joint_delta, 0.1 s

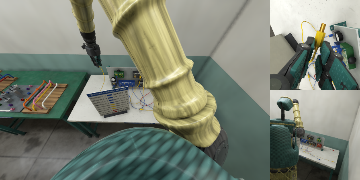R joints 144 -10 -3 94 16 -47 -28, 808 -145 457, 7 3 -100, 38 -93 0, 14. Torso joints 827. Base. Head -34 49. Camera 115 -43 872, 54 -36 -76, -56 -83 0

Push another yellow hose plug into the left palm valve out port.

R500493480535526531550486 B500500500 E501500
